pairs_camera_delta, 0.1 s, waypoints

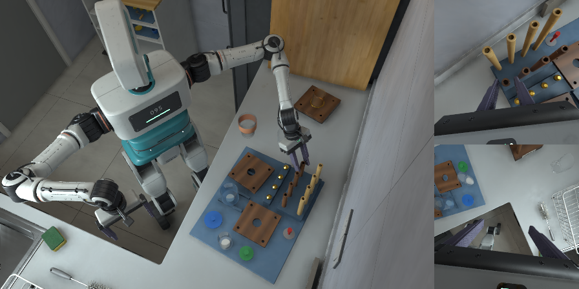R -284 270 1174, 10 54 84, -83 51 -23, 128. L 360 90 1474, 34 76 56, -80 55 -26, 42. Base. Camera 2198, -10 -54 -84

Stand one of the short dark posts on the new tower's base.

R: position x=-1 y=+0 z=+0 | L: position x=+5 y=+13 z=+10 rotation rx=-0.2 ry=+0.2 rz=-0.1 | base forward=+0 left=+0 turn_left=+0.0
